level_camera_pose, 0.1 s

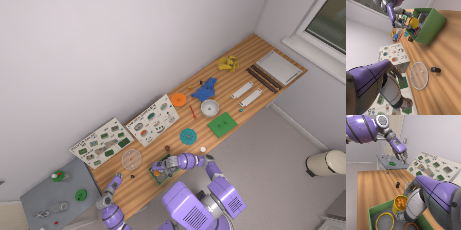R -240 1321 98, -18 94 -31, -97 -12 19, 26, tips 15 18 124, 15 73 125, 6 45 63, -10 42 56. L -532 1285 57, -44 81 40, -67 0 -74, 35, tips 15 -13 124, 15 -81 126, 7 -44 74, -10 -40 66. Base. Camera 1471, -8 92 39, 100 9 0
R440830274482594469403488519026t500500500i500500500m500500500r500500500 L367821264456581540433500426035t500500500i500500500m500500500r500500500 B500500500

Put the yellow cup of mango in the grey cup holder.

R443831268485593468402489514011t501518496i502482496 Lr500500499
